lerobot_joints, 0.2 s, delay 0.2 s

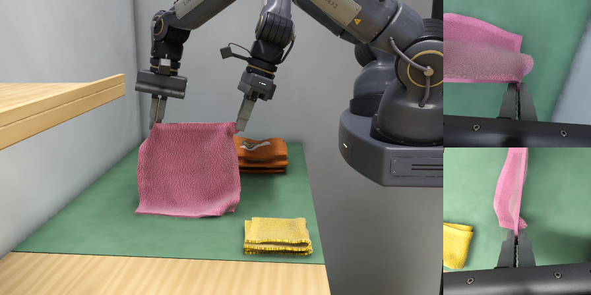R joints -8 53 43 111 97 -56 -95, 417 59 974, 34 10 -93, 28 -96 0, 3. L joints -11 57 12 70 -43 57 138, 615 63 975, 20 5 -98, 97 13 20, 3. Torso joints 584. Base. Camera 336 1107 1192, 11 -96 -25, -99 -11 -2
{"right_j1.pos": -8.4, "right_j2.pos": 53.1, "right_j3.pos": 42.6, "right_j4.pos": 111.0, "right_j5.pos": 97.5, "right_j6.pos": -55.8, "right_j7.pos": -95.4, "right_grip.pos": 2, "left_j1.pos": -11.3, "left_j2.pos": 56.6, "left_j3.pos": 11.5, "left_j4.pos": 70.0, "left_j5.pos": -42.8, "left_j6.pos": 57.2, "left_j7.pos": 138.0, "left_grip.pos": 2, "t1.pos": 584.1, "forward.pos": 0.0, "left.pos": 0.0, "turn_left.pos": 0.0}

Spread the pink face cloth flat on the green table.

{"right_j1.pos": -3.5, "right_j2.pos": 53.4, "right_j3.pos": 39.0, "right_j4.pos": 115.2, "right_j5.pos": 93.9, "right_j6.pos": -52.3, "right_j7.pos": -92.4, "right_grip.pos": 0, "left_j1.pos": -16.4, "left_j2.pos": 64.0, "left_j3.pos": 9.4, "left_j4.pos": 65.4, "left_j5.pos": -43.6, "left_j6.pos": 57.1, "left_j7.pos": 142.3, "left_grip.pos": 1, "t1.pos": 584.1, "forward.pos": 0.0, "left.pos": 0.0, "turn_left.pos": 0.0}
